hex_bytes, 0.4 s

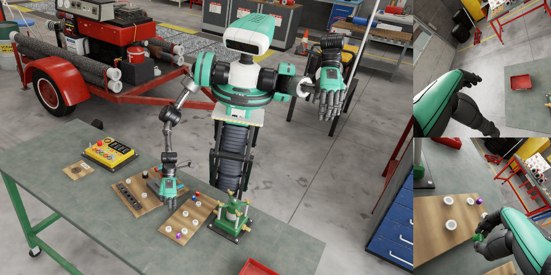R -82 1043 994, -1 100 -1, 9 -1 -100, 12, tips 15 33 124, 24 61 126, 6 60 125, -9 40 59, -21 40 53. L 412 460 915, 0 100 0, 8 0 100, 96, tips 15 12 123, 21 -106 124, 4 -106 125, -13 -107 122, -28 -104 102. Base. Camera 1103, 4 55 83, 100 -7 0

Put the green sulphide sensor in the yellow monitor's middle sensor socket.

4D44B47058027FB954FFF80682D7ED7F87E87F37FE7E57F37FA80A7F47FB80D7F5800800800800800800000800800800800800800800800800800800800800800800800800800
